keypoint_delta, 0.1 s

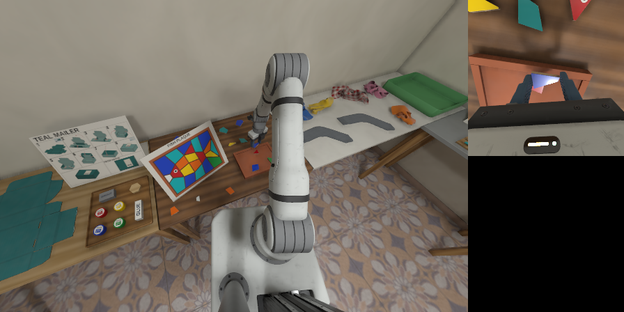R 135 756 610, 0 100 0, 81 0 59, 48. Base. Camera 820, 0 83 56, 100 0 0

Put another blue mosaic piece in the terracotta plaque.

R490507481504499501496499496 B500500500
